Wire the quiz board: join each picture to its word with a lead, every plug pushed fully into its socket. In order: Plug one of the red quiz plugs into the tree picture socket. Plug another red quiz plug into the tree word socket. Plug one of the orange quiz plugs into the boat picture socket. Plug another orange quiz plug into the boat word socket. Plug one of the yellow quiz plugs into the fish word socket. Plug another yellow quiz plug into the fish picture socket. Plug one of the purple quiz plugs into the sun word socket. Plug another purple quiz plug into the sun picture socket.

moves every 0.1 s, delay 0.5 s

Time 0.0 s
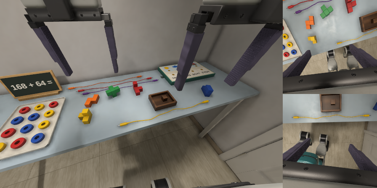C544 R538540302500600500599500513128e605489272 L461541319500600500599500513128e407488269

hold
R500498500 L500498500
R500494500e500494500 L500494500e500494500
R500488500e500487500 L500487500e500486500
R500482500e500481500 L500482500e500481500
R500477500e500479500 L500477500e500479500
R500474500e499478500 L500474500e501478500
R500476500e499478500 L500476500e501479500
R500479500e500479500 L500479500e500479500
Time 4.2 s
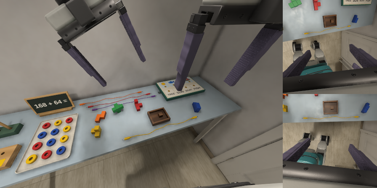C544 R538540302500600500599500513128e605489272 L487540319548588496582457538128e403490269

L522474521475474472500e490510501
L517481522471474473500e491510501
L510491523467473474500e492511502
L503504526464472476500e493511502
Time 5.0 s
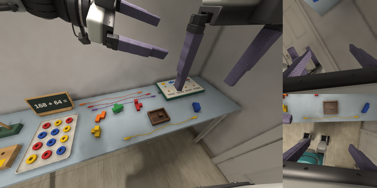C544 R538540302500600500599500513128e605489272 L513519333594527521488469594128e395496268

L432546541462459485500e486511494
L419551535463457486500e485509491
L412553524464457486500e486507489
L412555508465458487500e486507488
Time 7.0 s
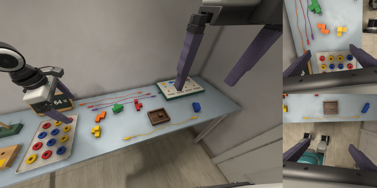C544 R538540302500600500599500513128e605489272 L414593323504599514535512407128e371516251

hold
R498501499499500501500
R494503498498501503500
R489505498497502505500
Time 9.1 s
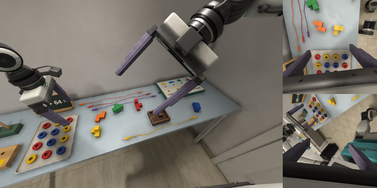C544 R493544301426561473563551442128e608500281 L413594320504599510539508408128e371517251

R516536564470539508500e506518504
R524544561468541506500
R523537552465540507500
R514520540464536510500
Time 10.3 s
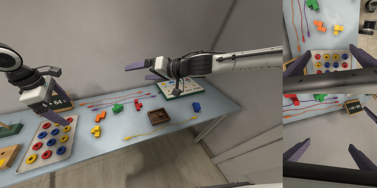C544 R493566357429544554433434466128e608515291 L413594320504599510539508408128e371517251

R541525497482528491500e490500507
R539521491483527491500e490501507
R535517486485525490500e489502508
R533514483486523490500e489501507
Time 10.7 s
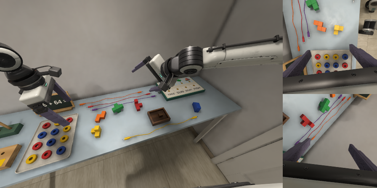C544 R502578359454569556436431533128e602514296 L413594320504599510540508408128e371517251

R530510481487520491500e489500506
R527506479489518491500e491501505
R523503479490516491500e492502505
R520502481491514491500e492502505
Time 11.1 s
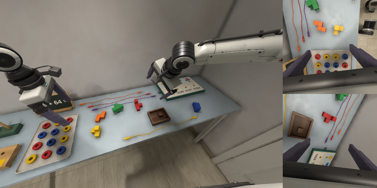C544 R519589357487587547452453574128e598515299 L413594320504599510539508408128e371517251

R517500483493512492500e494502504
R515499485494510493500e495501503
R513499487495508494500e497501502
R510499490496506495500e497501502
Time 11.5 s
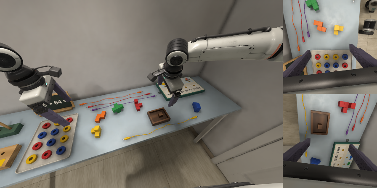C544 R532593348511595530473474593128e594516301 L413594320504599510539508408128e371517251

R506499493497504497500e498501501
R503499496498502498500
hold
R501500500
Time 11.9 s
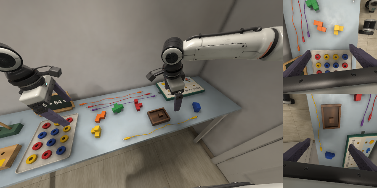C544 R539593340526595516487487598128e592517303 L413594320504599510539508408128e371517251

hold
hold
hold
B508500492
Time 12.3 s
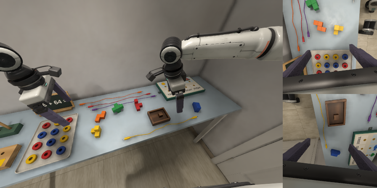C544 R542592338531595511492491599128e591517304 L413593320504599510539507408128e371517250

B523500477
L501501503 B537499464
B543498459
R501501501 B539498463
B526499475
B512500492
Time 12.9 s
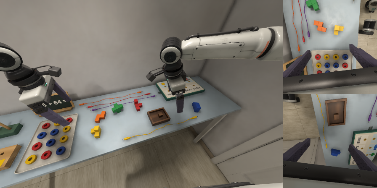C544 R542592338531594512492491599128e591517304 L413593321504599510540508408128e371517251

R499498498 L499499497 B511500511
B523501527
R498501502 B539502539
L498503503 B550502546
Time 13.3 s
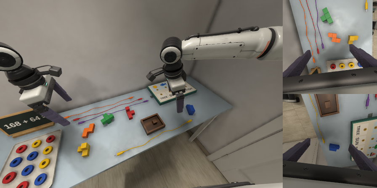C544 R542593337531595511492491599128e591517303 L413594320504599510539507408128e371516250

B553502549
B549502545
B538501536
B524501523
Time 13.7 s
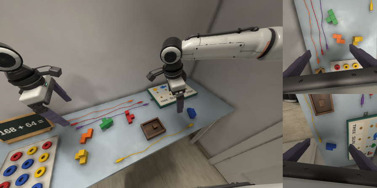C543 R542592338530595512492490599128e590517305 L413593321504599510540508408128e371517252

hold
R501499498 L502498499
hold
hold
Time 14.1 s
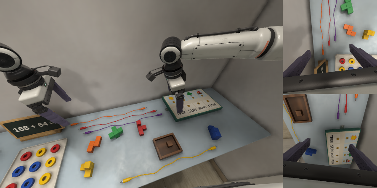C544 R542592338531595511492491599128e590517303 L413594320504599510539507408128e371517250

hold
hold
hold
R491519507500498493460 L500512500500500501460
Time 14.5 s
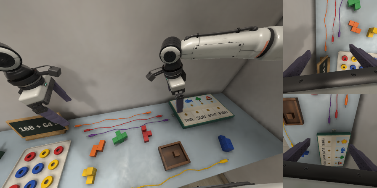C544 R542592338531594511492491599128e590517304 L413593320504599510539507408128e371517251

R482539514499497486460 L501524500499500502460
R478547516499496483460 L500529501498501502460e500514510
R481547514500496484500 L500528501499501502500
R485548511500495485500 L501527500500500502460
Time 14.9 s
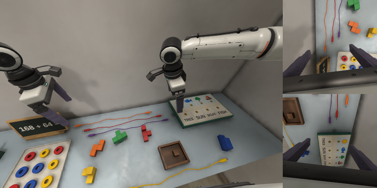C544 R542592338531594511492491599128e590517304 L413593321504599510540507408128e371517251

R487548509500495485460e444537504 L501527499500500503460
R490546507500496485460e448537498 L501528500499500503465e501504505
R494540505501496488463 L501525500499501502500e504510511
R497524502501497493500 L500515500
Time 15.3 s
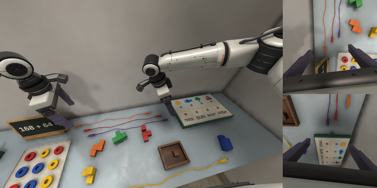C544 R536606342546588511487494599128e572524311 L414602320502600508539507408109e371520253

hold
hold
hold
R500511500500500501488
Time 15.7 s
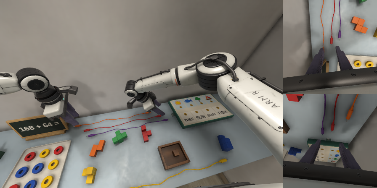C544 R530626346565575513481500598051e548540313 L414614321498600508538508408035e373523258

R501520500
R501521500
R500517500
R500513499
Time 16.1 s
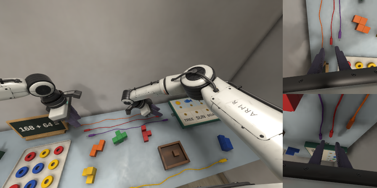C544 R529633347569570516478500598035e541546312 L414618321497600507538508408035e373526260

R500508500
R500504500
hold
R500504500500500500478
